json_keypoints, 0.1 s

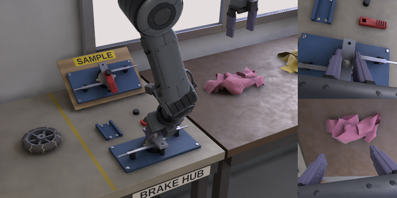R 552 -25 237, 0 0 -100, 28 -96 0, 94. L 322 395 58, 59 6 -80, 12 -99 1, 27. Base. Camera -606 781 759, 80 -32 -50, -37 -93 0
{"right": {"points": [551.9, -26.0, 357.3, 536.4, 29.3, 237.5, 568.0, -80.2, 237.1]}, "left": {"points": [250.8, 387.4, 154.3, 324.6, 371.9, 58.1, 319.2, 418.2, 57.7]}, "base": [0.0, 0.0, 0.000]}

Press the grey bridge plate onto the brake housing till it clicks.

{"right": {"points": [552.2, -26.1, 357.1, 536.7, 29.1, 237.2, 568.2, -80.4, 236.9]}, "left": {"points": [251.6, 387.1, 155.2, 326.1, 365.6, 59.1, 319.2, 423.8, 58.7]}, "base": [0.0, 0.2, 0.000]}
